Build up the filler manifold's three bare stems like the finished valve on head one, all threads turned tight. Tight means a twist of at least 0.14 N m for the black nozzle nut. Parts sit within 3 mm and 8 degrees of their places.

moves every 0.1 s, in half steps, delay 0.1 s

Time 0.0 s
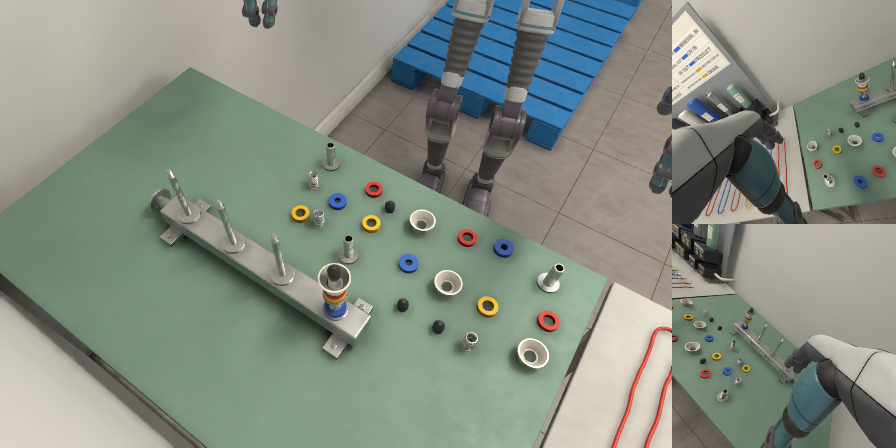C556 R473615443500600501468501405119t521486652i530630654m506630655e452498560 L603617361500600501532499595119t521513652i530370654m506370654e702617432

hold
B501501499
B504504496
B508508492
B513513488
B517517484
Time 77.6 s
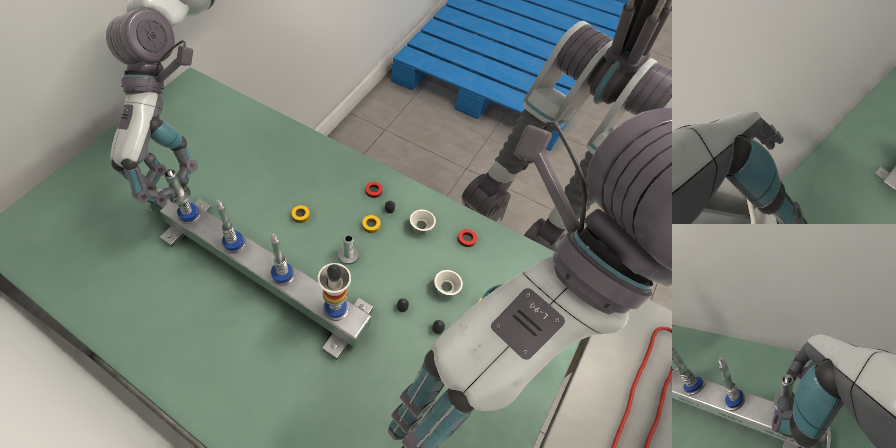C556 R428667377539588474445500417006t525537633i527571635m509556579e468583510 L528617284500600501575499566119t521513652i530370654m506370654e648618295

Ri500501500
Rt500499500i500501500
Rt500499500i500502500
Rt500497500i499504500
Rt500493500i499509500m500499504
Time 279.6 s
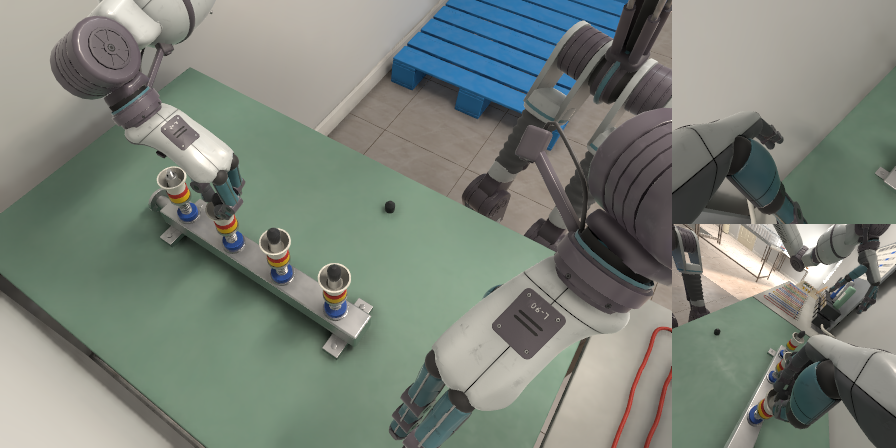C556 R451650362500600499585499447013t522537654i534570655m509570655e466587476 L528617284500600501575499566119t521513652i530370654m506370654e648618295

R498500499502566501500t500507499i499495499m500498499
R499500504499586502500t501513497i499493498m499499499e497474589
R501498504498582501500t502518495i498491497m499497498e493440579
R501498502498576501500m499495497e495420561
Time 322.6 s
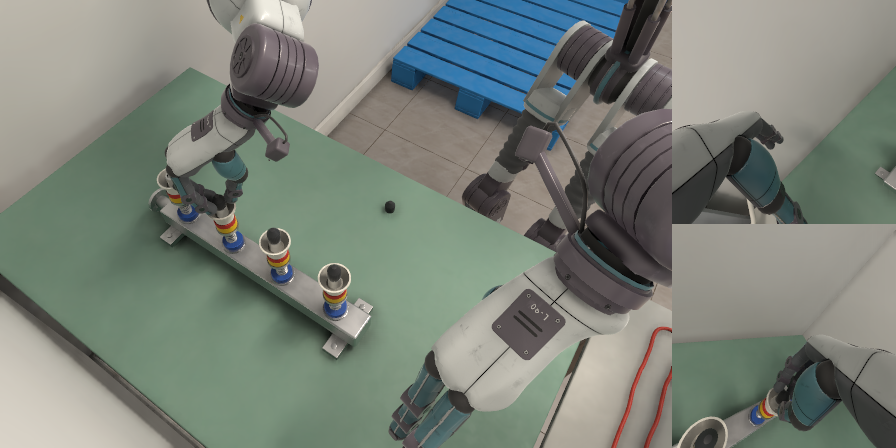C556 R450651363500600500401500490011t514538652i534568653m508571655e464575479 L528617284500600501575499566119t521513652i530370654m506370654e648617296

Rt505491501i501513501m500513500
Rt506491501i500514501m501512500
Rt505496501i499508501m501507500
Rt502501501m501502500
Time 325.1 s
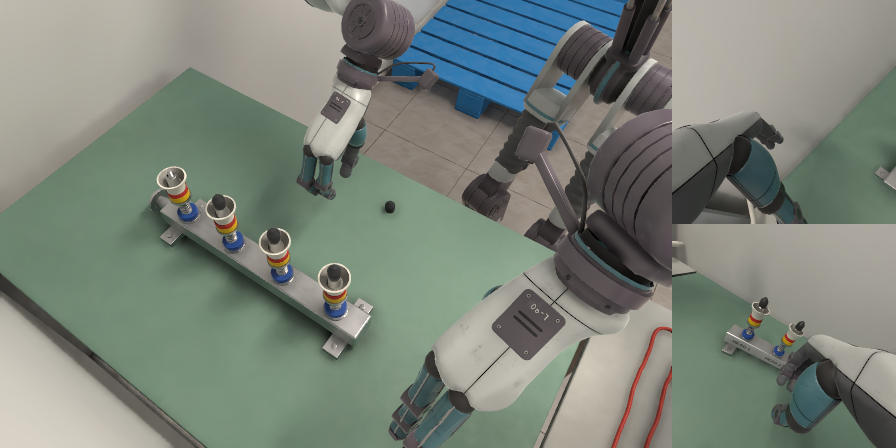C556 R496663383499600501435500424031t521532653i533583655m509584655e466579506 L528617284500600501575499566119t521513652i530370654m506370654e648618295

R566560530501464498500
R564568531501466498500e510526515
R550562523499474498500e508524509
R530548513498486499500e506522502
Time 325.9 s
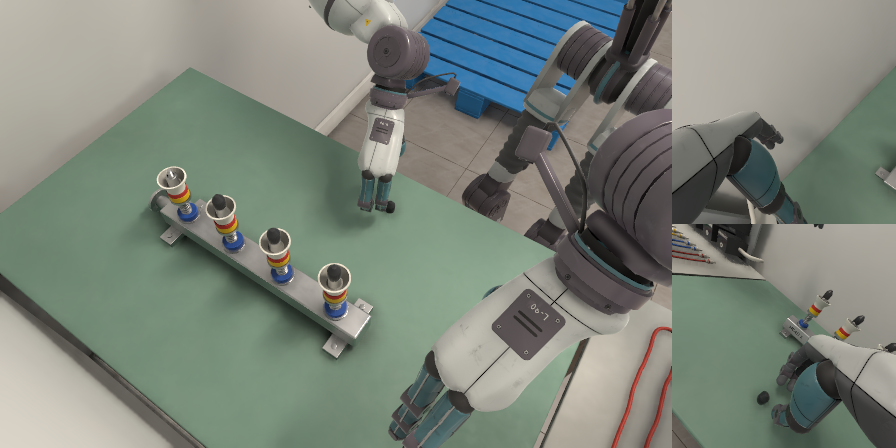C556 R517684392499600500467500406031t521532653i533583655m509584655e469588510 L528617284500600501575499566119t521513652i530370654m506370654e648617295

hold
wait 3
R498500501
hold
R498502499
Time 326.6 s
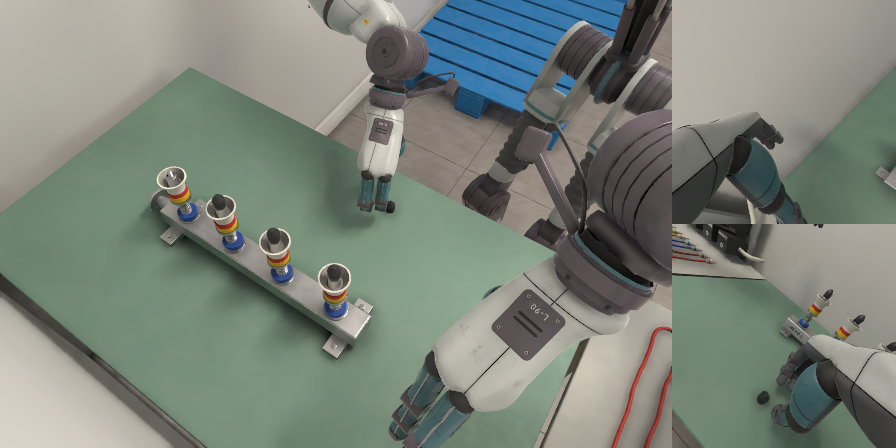C556 R516684393500600500467500406031t521532653i533583655m509584655e469588510 L528617284500600501575499566119t521513652i530370654m506370654e648617295

hold
hold
R509502496
R521508494t500502500i500499500m500498500
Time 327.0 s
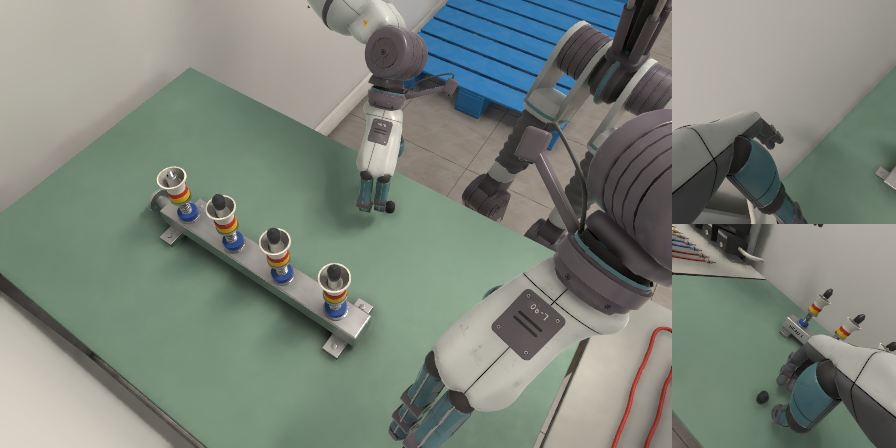C556 R516685392500600500467500406031t521532653i533583655m509584655e469588510 L528617284500600501575499566119t521513652i530370654m506370654e648617295

R525522493t500505500i500495500m500494500
R525532493
R518534497t500504500i500495500m500494500
R507528498t500504500i500495500m500494500
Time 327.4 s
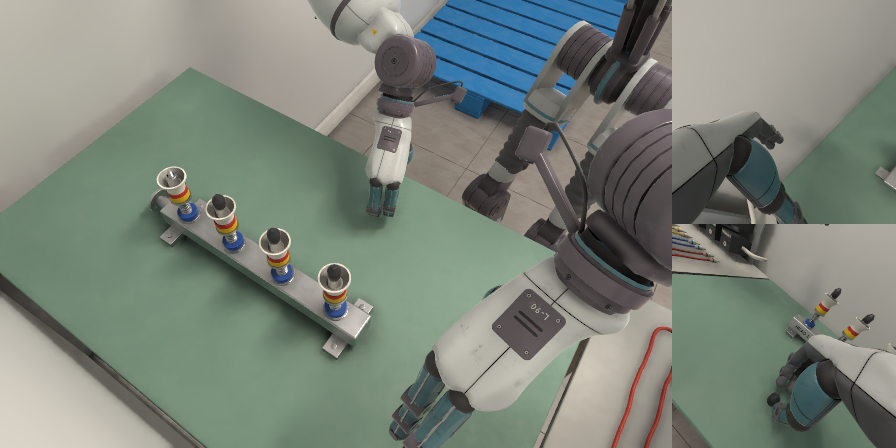C556 R520688391500600501467501406025t522535653i533581655m509580655e469593506 L528617284500600501575499566119t521513652i530370654m506370654e648617296

R502516499t500504500i500495500m500494500e500506494
R500506500t500504500i500495500m500494500e497498495
Rt500504500i500495500m500494500
Rt499500500i500495500m500499499
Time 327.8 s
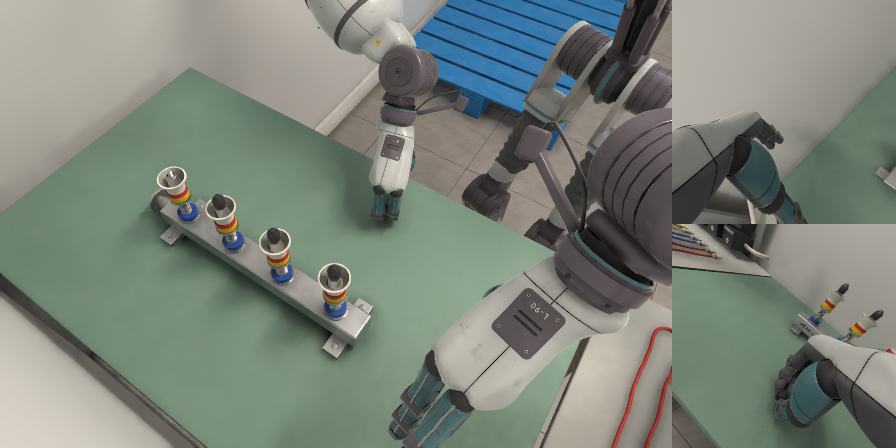C556 R522692391500600500467500406013t522539653i533574655m509572655e469595505 L528617284500600501575499566119t521513652i530370654m506370654e648617295

Rt500503499i500499499m500498498
Rt501509498i499498499m500496498
Rt501514496i499496498m499493497
R498502499t501515496i499494498
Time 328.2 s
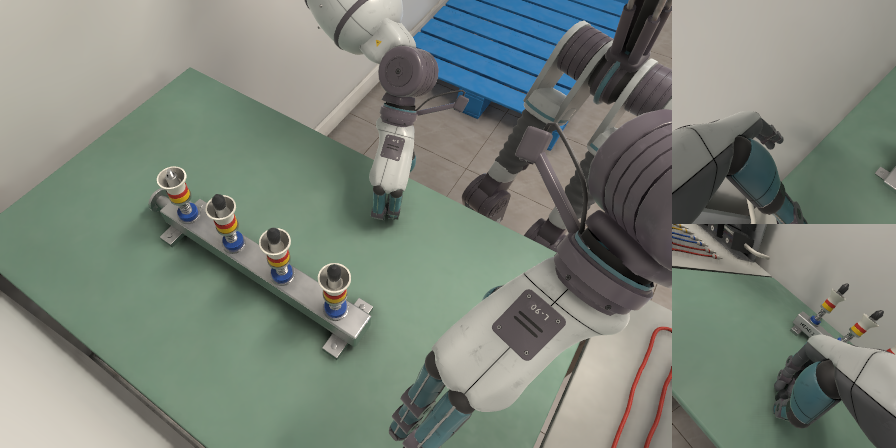C556 R522692391500600501467501406012t521539653i534572655m509571654e469595505 L528618284500600501575499566119t521513652i530370654m506370654e648618295

R496500499t501515496i499493498m499493497
R490486497t501514496
R478468498
R456448495i499492497
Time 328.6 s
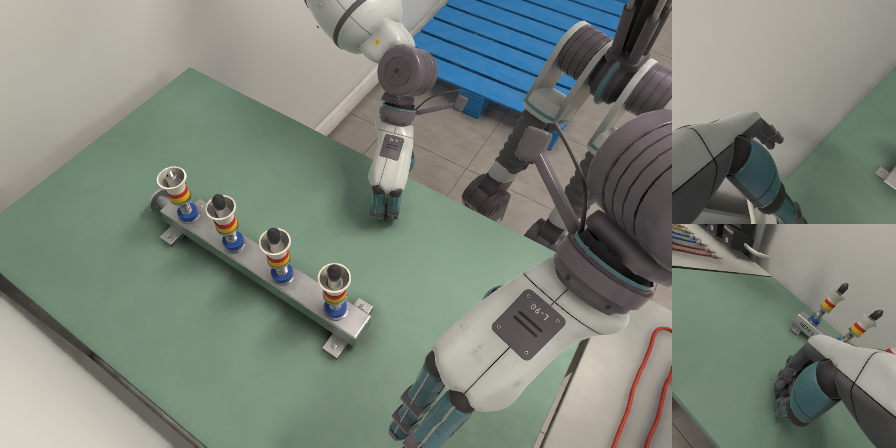C556 R521692391500600501467501406009t522542653i534572655m509570654e469594505 L528618284500600501575499566119t521513652i530370654m506370654e648618295

R433440495e494440527
R417438492e495434530
R409442492e498436529
R403444490
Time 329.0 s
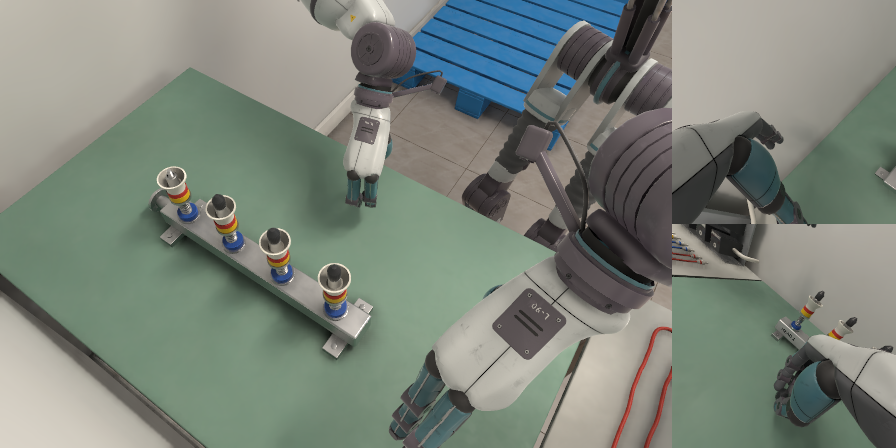C556 R508680389500600500467500406008t522542653i534571654m509570654e468583511 L528617284500600501575499566119t521513652i530370654m506370654e648617295

R403446490
R403448490
R401448490
R401450490e500456506
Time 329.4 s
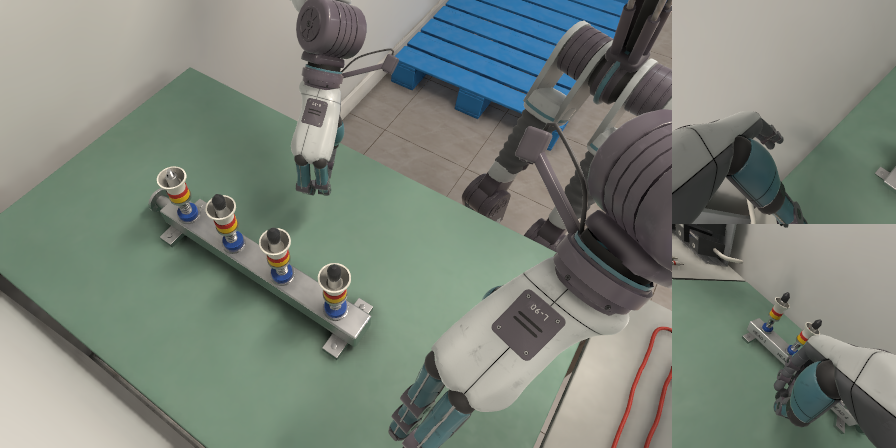C556 R487668387500600500467500406008t521542653i534571654m509570654e468572517 L528617284500600501575499566119t521513652i530370654m506370654e648618295

R403450490e499456502
R401452490e500462500
R401452490
R400454492
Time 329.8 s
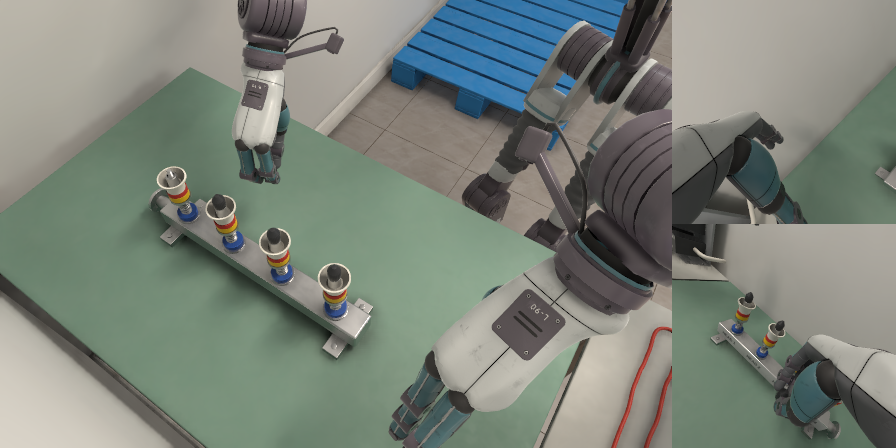C556 R466658385500600500467500406008t521542653i534571654m509570654e468563518 L528618284500600501575499566119t521513652i530370654m506370654e648618295

R400458492
R397460489e495480482
R397464489e494482477
R398474491e493492473
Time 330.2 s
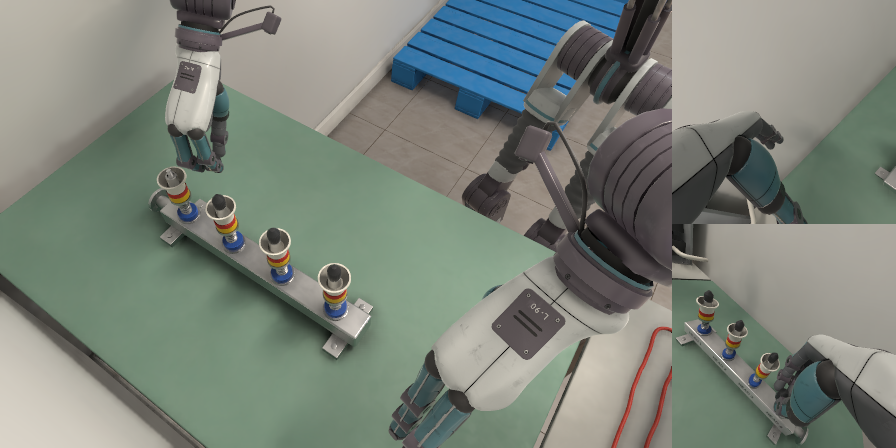C556 R444648383500600500467500406008t521542653i534571654m509570654e468558515 L528617284500600501575499566119t521513652i530370654m506370654e648617295

R405482491e493500473
R425496493e493504473
R449508496
R474504497
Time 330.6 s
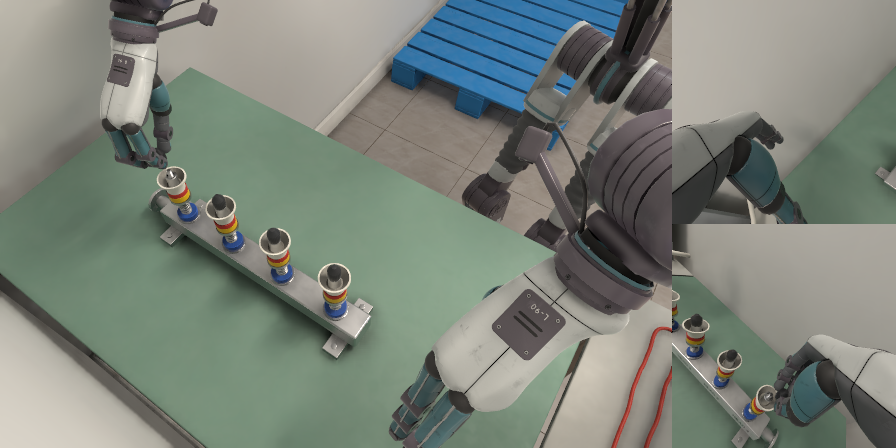C556 R424645381501600500467501406008t521542653i534571654m509570654e466558509 L528618284500600501575499566119t521513652i530370654m506370654e648618295

hold
hold
hold
hold
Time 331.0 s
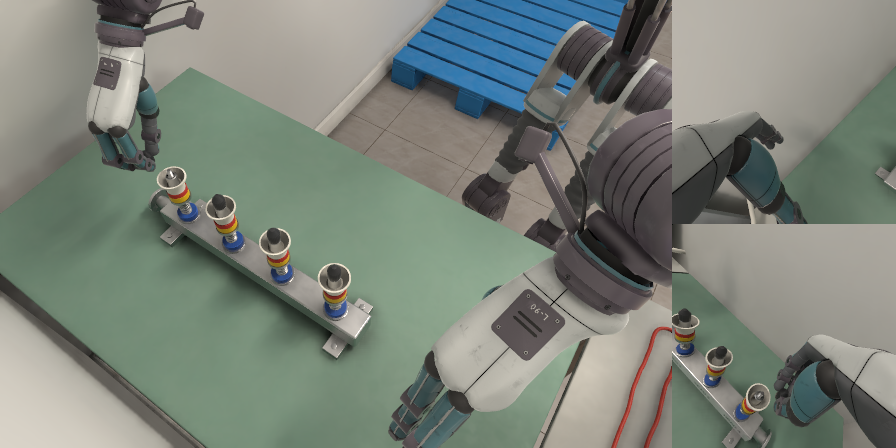C556 R421645380500600500467500406008t521542653i534571654m509570654e466559507 L528617284500600501575499566119t521513652i530370654m506370654e648617295

Rt502513496i498492497m500495498
R507500498
R518502495
R527504493
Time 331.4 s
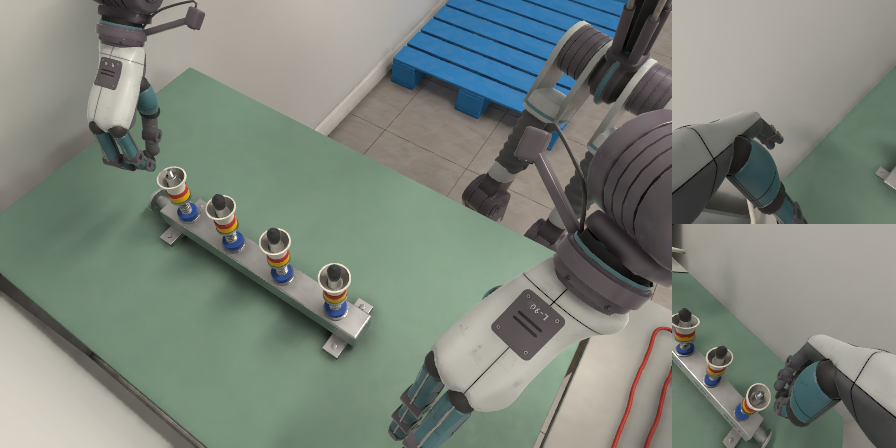C556 R421645380500600500467500406008t522542653i534571654m509570654e466559508 L528618284500600501575499566119t521513652i530370654m506370654e648618295

R532504491
R526506491
R516514494
R506518500
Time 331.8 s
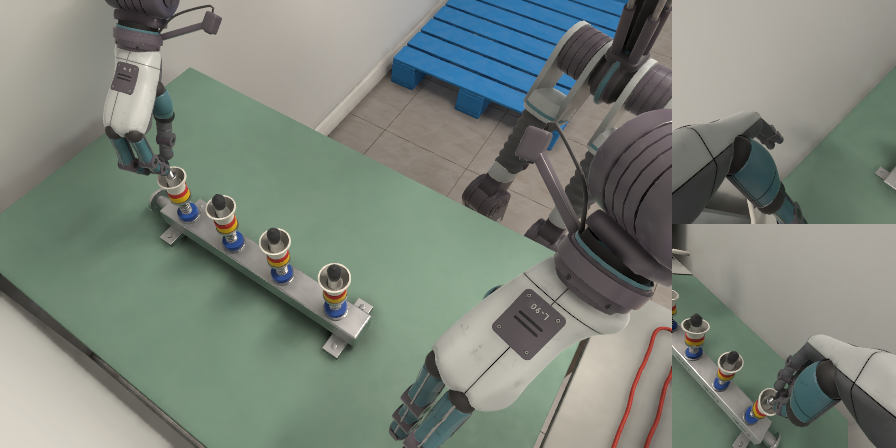C556 R427646378500600500466500406008t522542653i534571654m509570654e466558508 L528617284500600501575499566119t521513652i530370654m506370654e648617295

R502518501
R500512500
R500508500
R498504499e499494496
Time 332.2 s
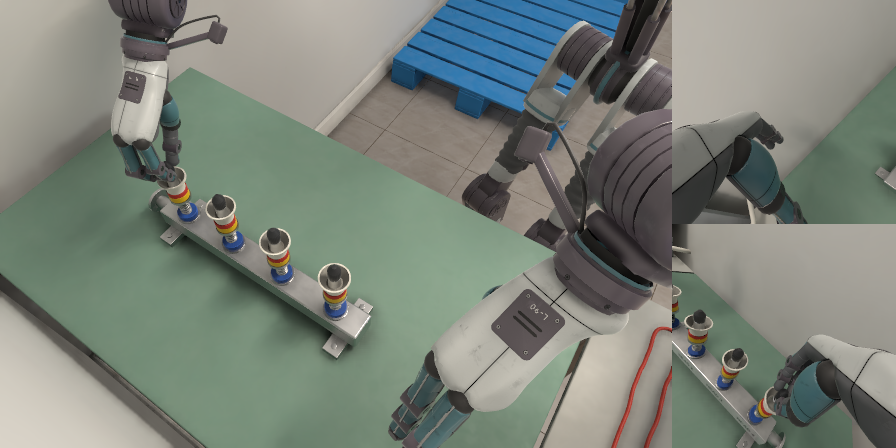C556 R428650378500600500467500406008t522542653i534571654m509570654e466560507 L528617284500600501575499566119t521513652i530370654m506370654e648618295

hold
hold
hold
hold
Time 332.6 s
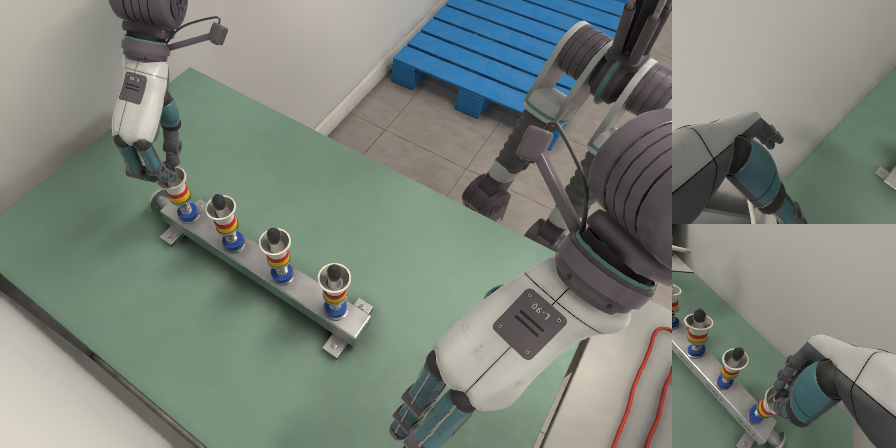C556 R428650378500600500467500406008t522541653i534571654m509570654e466559507 L528617284500600501575499566119t521513652i530370654m506370654e648618295

R500502500500522500500e501506504
R500502500500544500500
R500502500500552500500
R498502499500554500500
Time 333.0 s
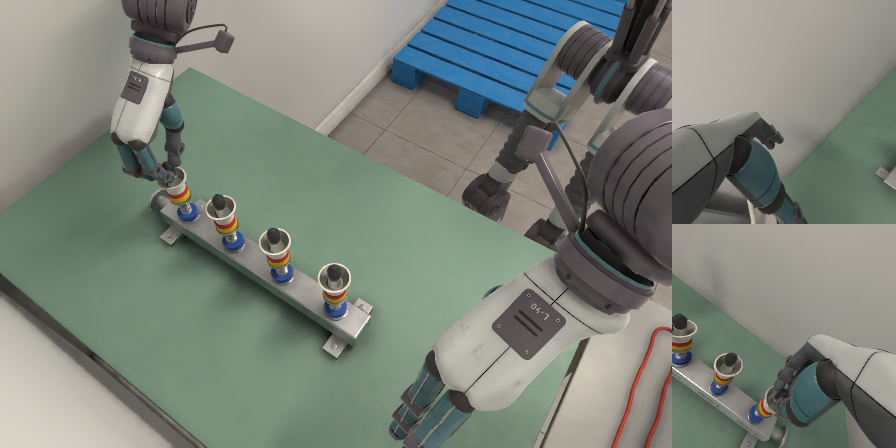C556 R428650379500600500448500414008t521542653i534571654m509570654e466560507 L528617284500600501575499566119t521513652i530370654m506370654e648618295

R498502499500562500500
R498500499501572502500e494502465
R498502499501582502500
R498502499502594501500e490502428
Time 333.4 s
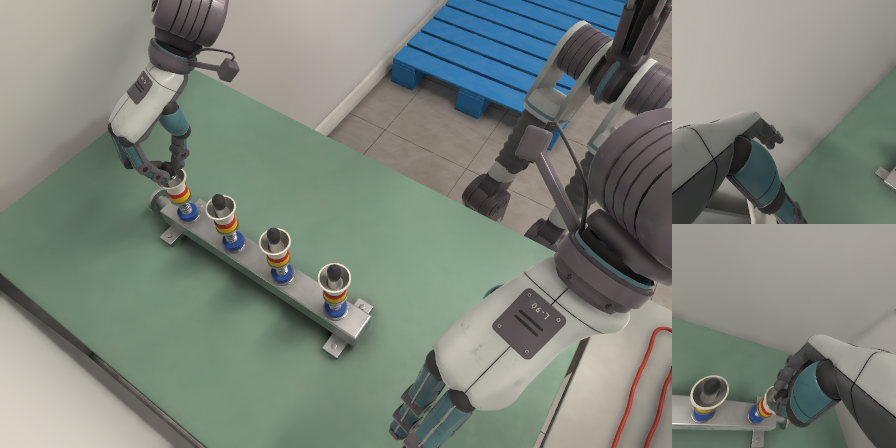C556 R428650379501600500418501442008t521541653i534571654m509569654e465561503 L528617284500600501575499566119t521513652i530370654m506370654e648617295

R498502499500606500500
R498502499502612501500t503515496m500496499e492506391
R498502499504612501500
R498502499504612501500e503518384
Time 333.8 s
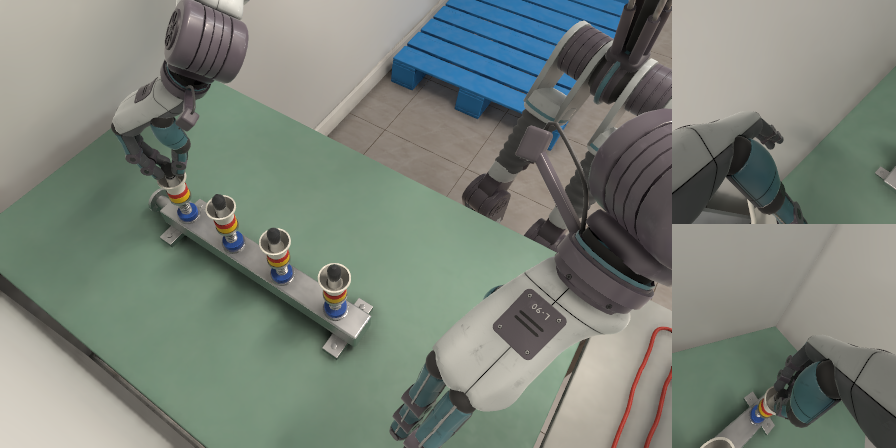C556 R428650379501600498403502524009t521541653i534570654m509569654e463562486 L528617284500600501575499566119t521513652i530370654m506370654e648618295

R500502500504612499500
R499502502504612499500e513530398
R499502502502604499500e514510404
R499502502502566499500
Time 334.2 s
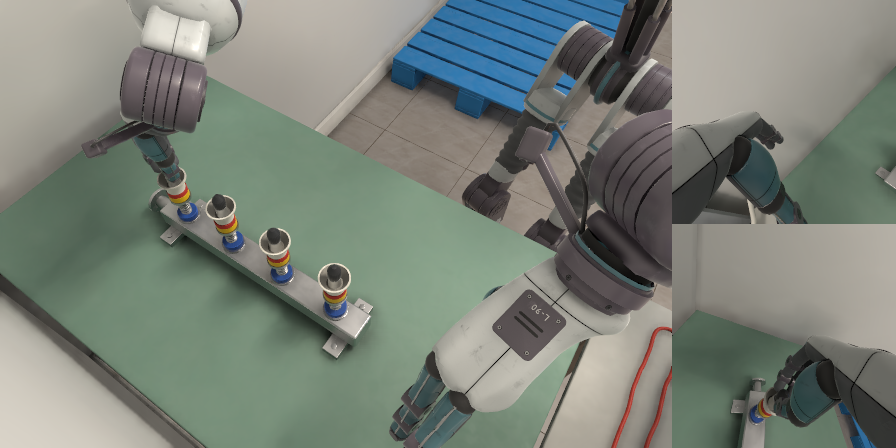C556 R428650378500600499452501588008t521541653i534570654m509569655e465568465 L528617284500600501575499566119t521513652i530370654m506370654e648617295

R499502502502524499500
hold
hold
Rt503512497i498495499m500497499e501486496
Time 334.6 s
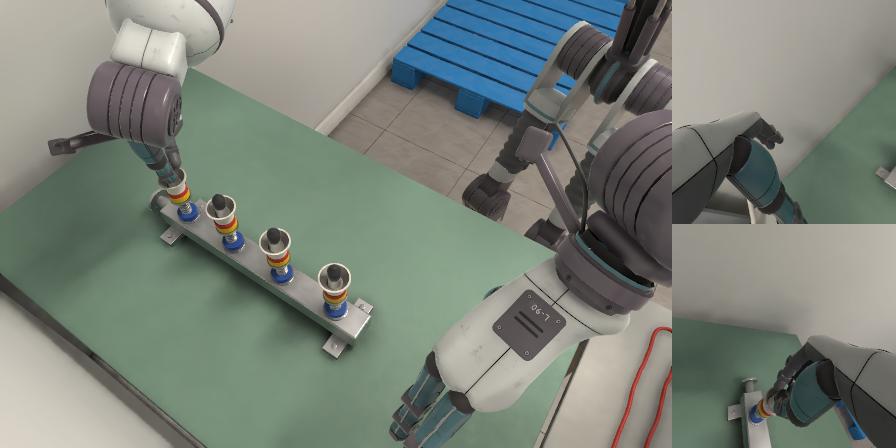C556 R428650378500600499470501595008t521541653i534570654m509569655e466568458 L528617284500600501575499566119t521513652i530370654m506370654e648617295

Rt501504499i499498500m500499500
Rt500499500i500500499m500501500e501482496
R499504504500490500500i501500500
R499502502500452500500i500501500m500502500e494470527
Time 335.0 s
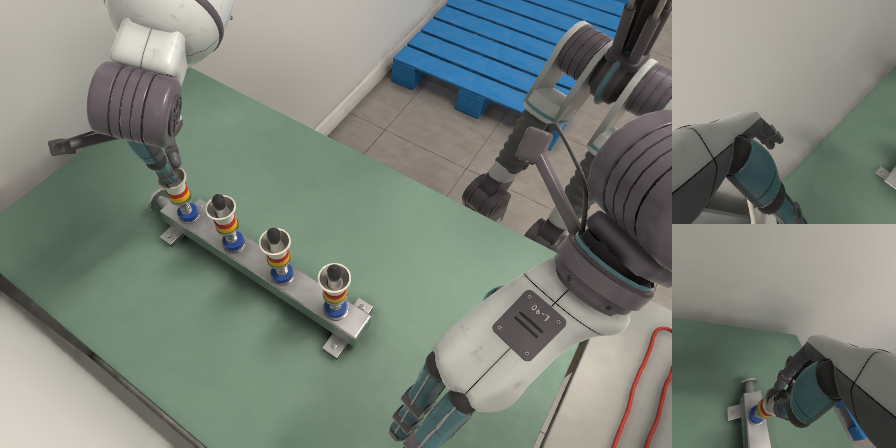C556 R428650379500600500469500595011t521539654i534571654m509570655e466565457 L528618284500600501575499566119t521513652i530370654m506370654e648617296

R498502501500412500500t500500499i500502500m500502500
R498498501500394500500t500498500i500503500m500504500
R499500502500390500500t500496500i500506500m500509500
R500498500500390500500t500496500i500506501
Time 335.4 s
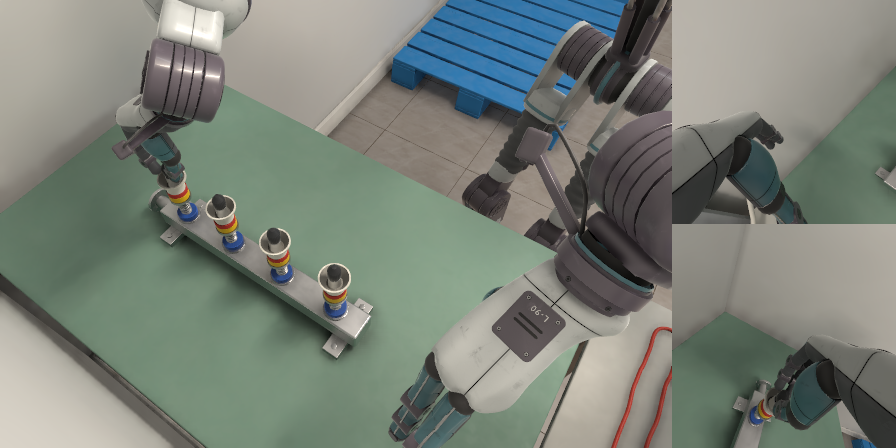C556 R428650379500600501419500558016t521537653i534574654m509573655e464559468 L528618284500600501575499566119t521513652i530370654m506370654e648617296

R500500500498390499500t500498500i500504500m500505500e498486608
R500500500498390499500t500501500i500502500
R500498500498390499500t500503500e507494604
R500498500498402499500
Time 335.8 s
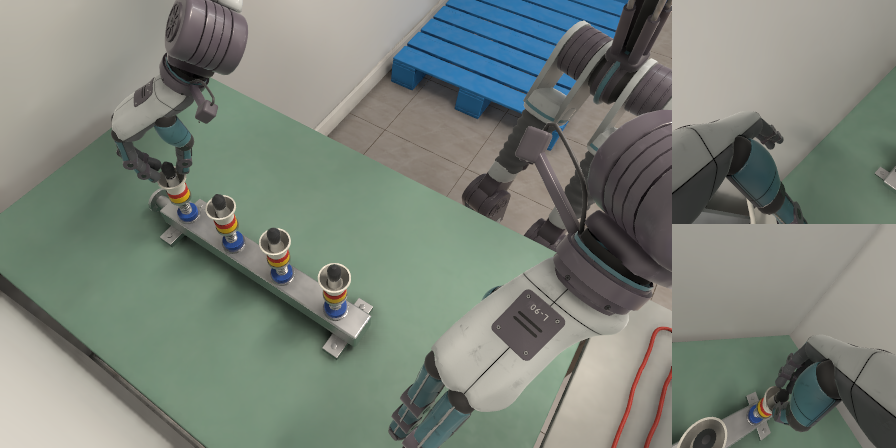C556 R428651379500600502402501481024t521535654i534579654m509580655e464556489 L528618284500600501575499566119t521513652i530370654m506370654e648618295

R500498500496414499500e509496567
R499502502496424499500
R498498499496436499500
R501498498499444498500
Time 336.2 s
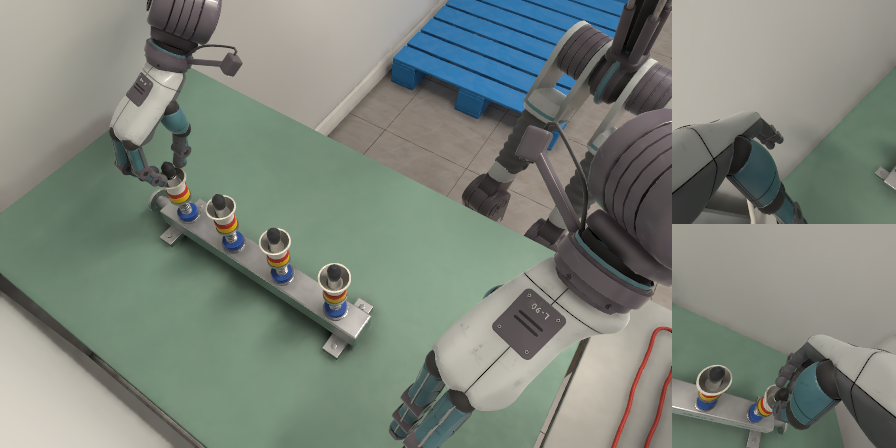C556 R428651379499600502431501427022t521537653i534579654m509580655e465555503 L528617284500600501575499566119t521513652i530370654m506370654e648618295

R498498499499448498500e502492507
R498500499499450498500
R498500499498452499500
R498500499498452499500e498538506
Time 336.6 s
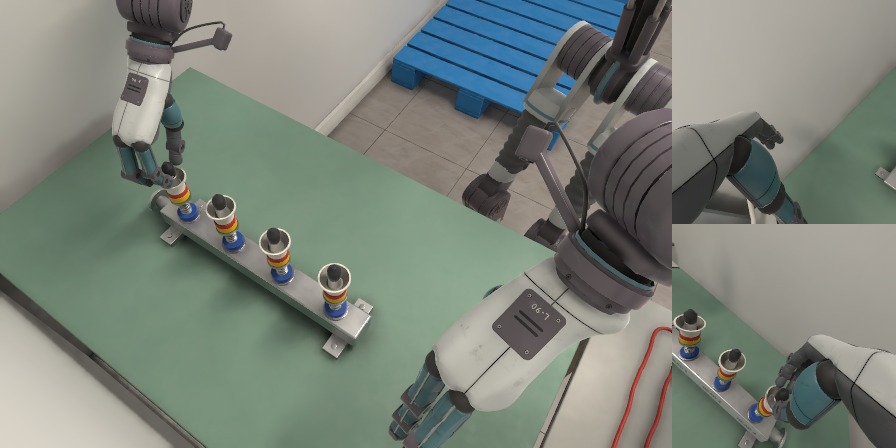C556 R428650379500600501464501407022t521537653i534579654m509580655e466554505 L528617284500600501575499566119t521513652i530370654m506370654e648617295

R498500499499452498500e498558506
R500500500501452498500e498568499
R500500500500448500500e500572492
R500500500500438500500e500578477
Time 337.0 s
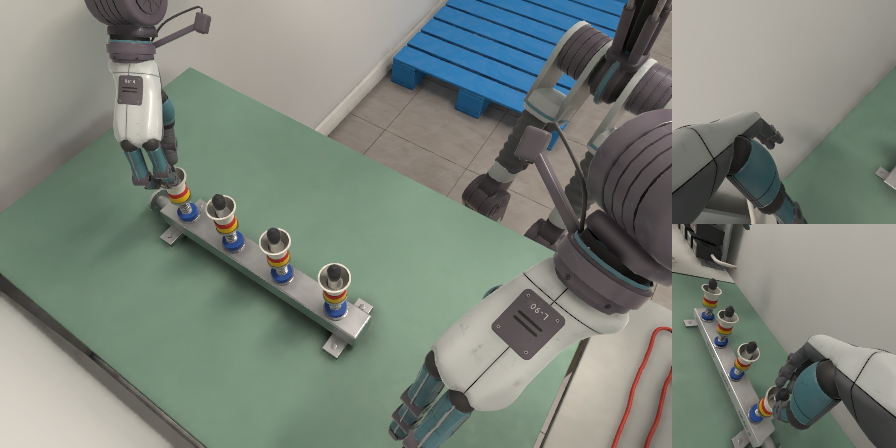C556 R428650378499600501499501400022t521537653i534579654m509580655e465565506 L528617284500600501575499566119t521513652i530370654m506370654e648618295

R500500500501430498500e500580458
R502506501501422498500t500503500i500498500m500497500e500582435
R500504500502408499500t500506500i500495500m500495500e498564406
R501502498502412501500m500495500
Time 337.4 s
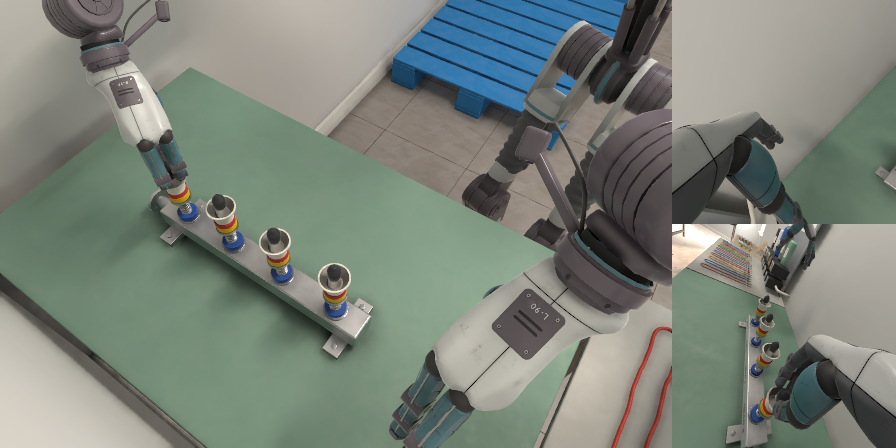C556 R428650379499600499551500414020t521538653i534578654m509578655e466582498 L528617284500600501575499566119t521513652i530370654m506370654e648618296

R503502497502448499500t500505500i500495500m500494500
Rt500500499i500495500m500494500
Rt500501499i500495500m500500499
Ri499495500m500501499
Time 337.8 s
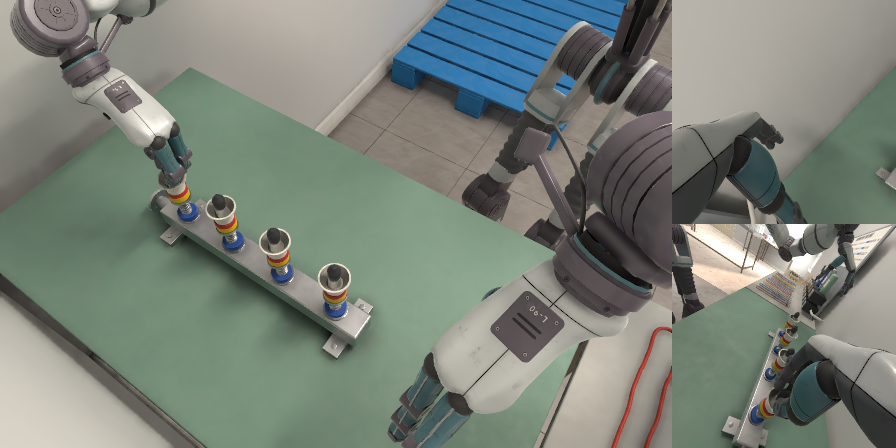C556 R428650378500600499576499435012t522540654i534571655m509573656e465586485 L528617284500600501575499566119t521513652i530370654m506370654e648618295

Ri499495500
R501500498500502500500i500498500m500499500
R499502498500536500500t500507498i499498498m500496498
R496500499501576502500t501509498i499497498m500496498e504486585
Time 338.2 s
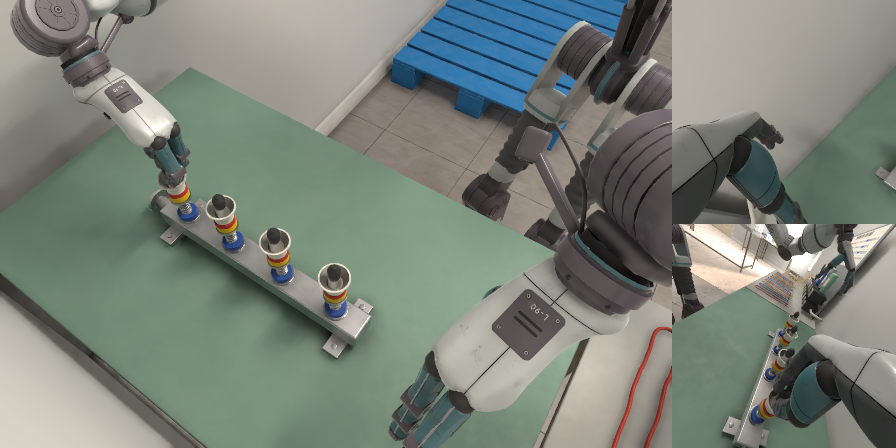C556 R428650378500600500574500432012t522539653i534568655m509574655e465586485 L528618284500600501575499566119t521513652i530370654m506370654e648618295

R496498501499590502500t500508498i499498499e502454594
R496496499498584501500t500508498i499495499m500497499e500428577
R497498497496578501500t500509498i499494498m499495499e500416558
R497498497498570501500t500510497i498493497m499494498e501416540
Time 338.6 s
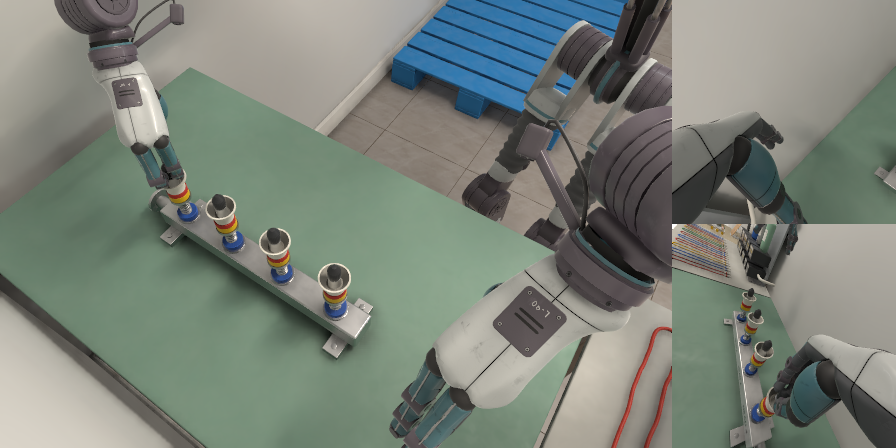C556 R428650378500600502520502402010t522541653i534569655m509574654e465578501 L528617284500600501575499566119t521513652i530370654m506370654e648618295

R496498499498560501500t500512497e501428523
R496498501498552501500t501514496i498493498m500495498
R496498501498550501500e502456507
R496498501499552502500e502458501
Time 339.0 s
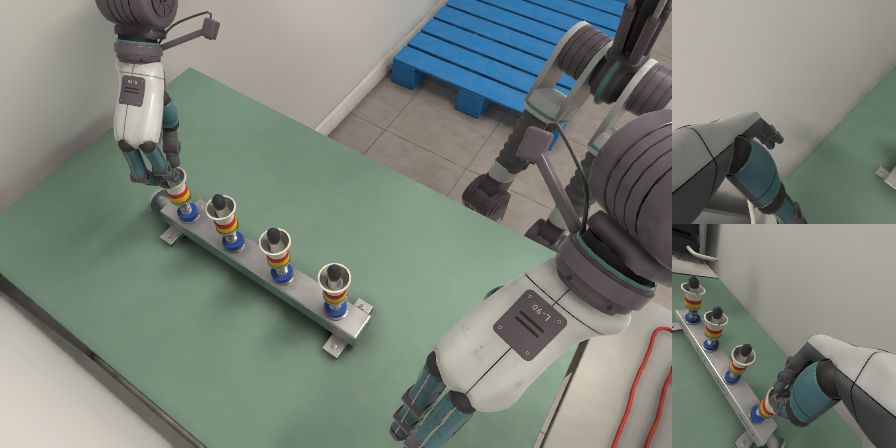C556 R428651378501600501477501403009t522541653i534569655m509572654e466563506 L528617284500600501575499566119t521513652i530370654m506370654e648618295

R496498501499552502500t500513496i498493497
R496500501499552502500e500484494
R496498501499552502500
R494498500500558500500
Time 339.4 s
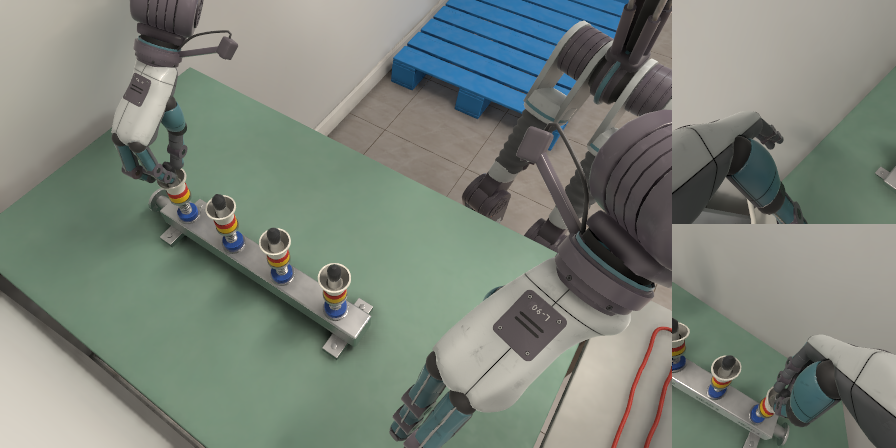C556 R428650378500600500442500419009t522541653i533569655m509572654e466557506 L528617284500600501575499566119t521513652i530370654m506370654e648617295

R494498500500568500500
R496498501501578502500e492502456
R495498503501590502500
R495498503502602501500e490500412
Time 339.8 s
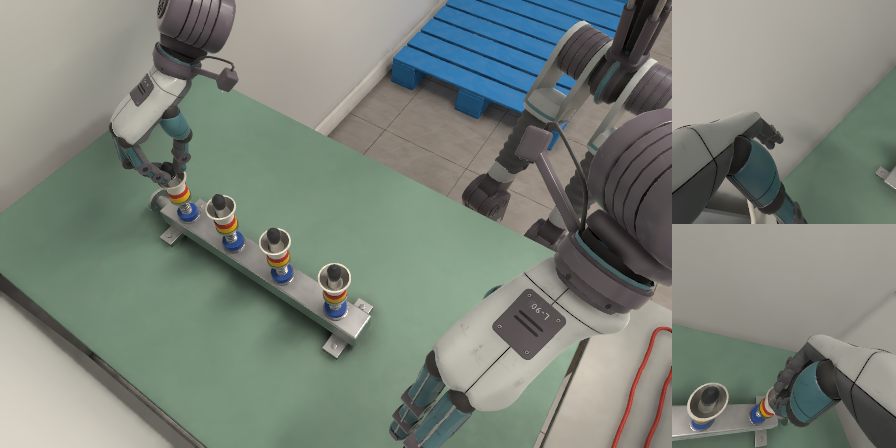C556 R428651378501600500409500459009t522541653i533569655m509572654e465558500 L528617284500600501575499566119t521513652i530370654m506370654e648618295

R495498503502608501500
R497498503504610501500e497508389
R499498504504612499500
R499498504504612499500t499514496i499494498e507522392
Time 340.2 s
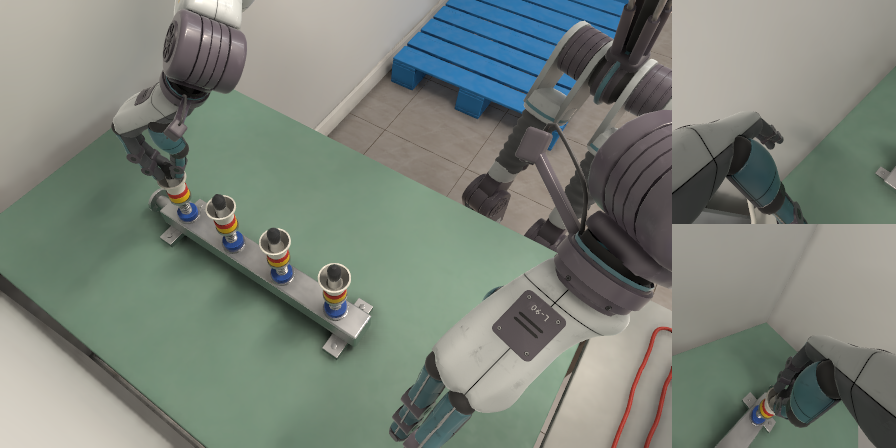C556 R428651378501600498407501536009t522540653i533568654m509571654e463560482 L528617284500600501575499566119t521513652i530370654m506370654e648618295

R501500504504612499500t500507498i500497499m500498499
R503498505502610499500t501500500i500501500m500501500e513526406
R503500503502582499500t501500500e512506431
Rt500500499i499501500m500501500
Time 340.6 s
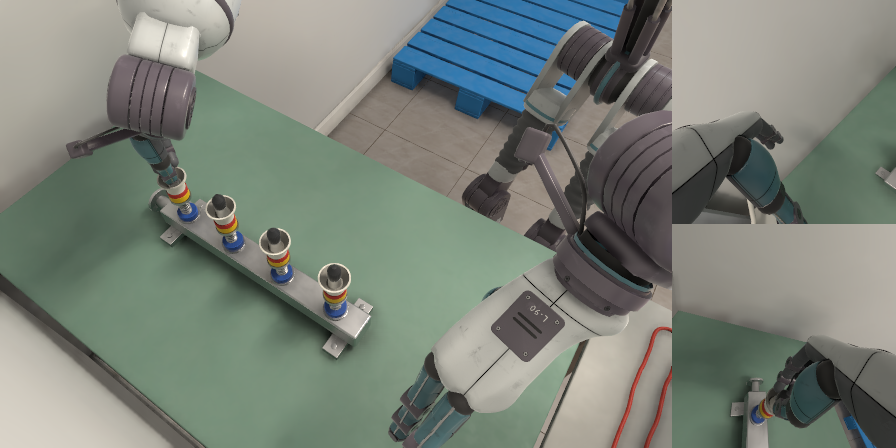C556 R427651379500600498454501589010t522539654i534568654m509572654e465566461 L528618283500600501575499566119t521513652i530370654m506370654e648617295

R502500501502478499500t500500499i500501500m500501500e499478504
R501498502502428499500t500499500i500502500m500502500
R499498502502398501500t500496500i500506500m500506500e489462574
R500500500500390500500t500496500i500509500
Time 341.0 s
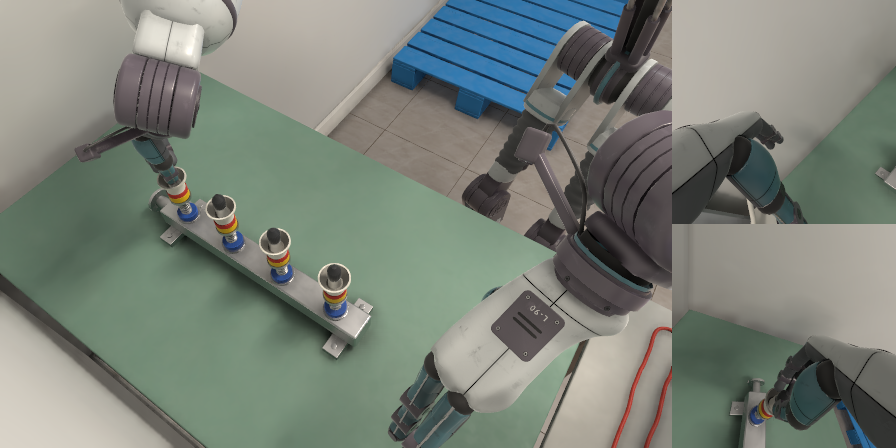C556 R427650379500600500439500579015t522537653i533571654m509574654e465562461 L528618284500600501575499566119t521513652i530370654m506370654e648618295

R500500500500388500500t499496500m500504500
R500500500498388499500t499500500
R502500501498388499500t500502500e501494617
R502498501498388499500t500503500
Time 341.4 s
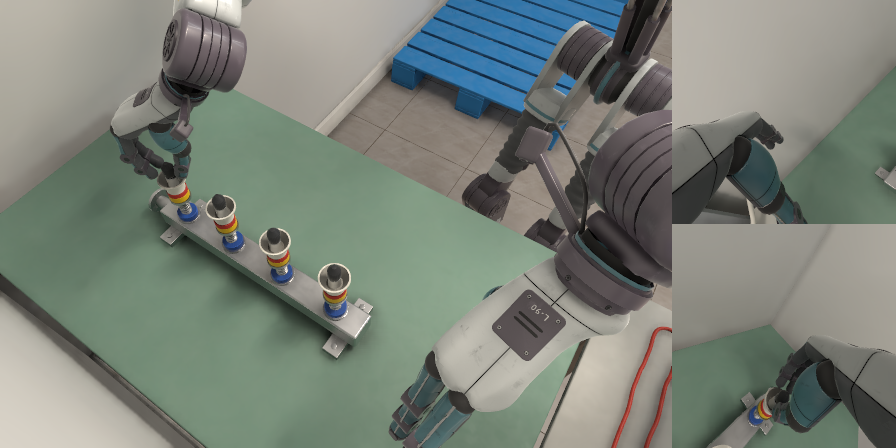C556 R427651378501600501400500510025t521534653i533579654m509579654e463558481 L528618284500600501575499566119t521513652i530370654m506370654e648618295

R502498501498396499500e509496596
R502500501496410499500
R501498498496418499500e508494557
R500500500498430499500
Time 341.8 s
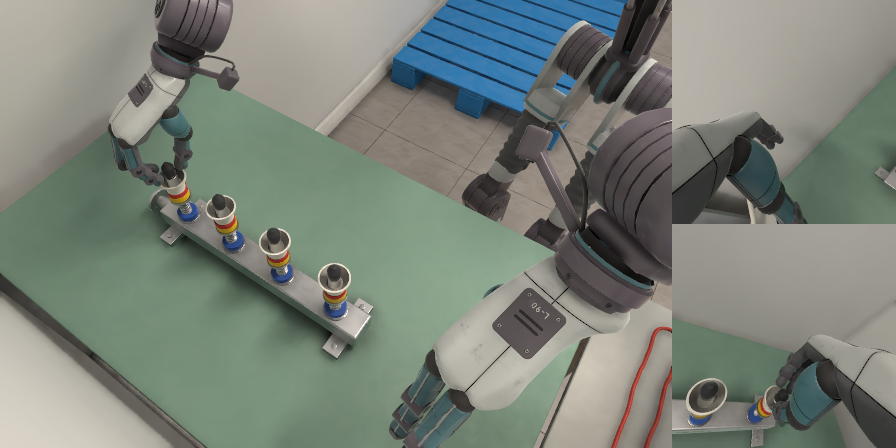C556 R428651378500600502419501441023t522536653i533579654m509579654e465557500 L528617284500600501575499566119t521513652i530370654m506370654e648617296

R500500500498440499500
R500498500499446498500
R500498500499448498500
R500498500498450499500
